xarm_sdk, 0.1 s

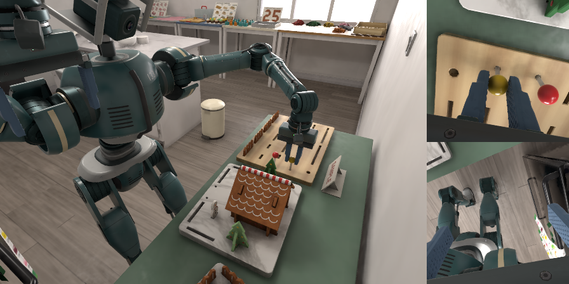R 270 -239 393, 0 0 -100, 0 -100 0, 110. L 485 315 66, 0 -1 -100, -99 -13 0, 21. Base. Camera 700 -355 573, -54 64 -55, 77 64 -1
right.set_servo_cartesian([269.7, -239.3, 392.7, -179.9, 0.0, 0.0])
right.set_gripper_position(850)
left.set_servo_cartesian([485.5, 314.7, 65.8, 179.9, -0.3, -82.5])
left.set_gripper_position(165)
base.move(0.0, 0.0, 0.0)

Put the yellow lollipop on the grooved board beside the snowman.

right.set_servo_cartesian([269.6, -239.4, 392.7, -179.9, 0.0, 0.0])
left.set_servo_cartesian([484.6, 314.2, 91.1, 179.9, -0.3, -82.6])
left.set_gripper_position(117)
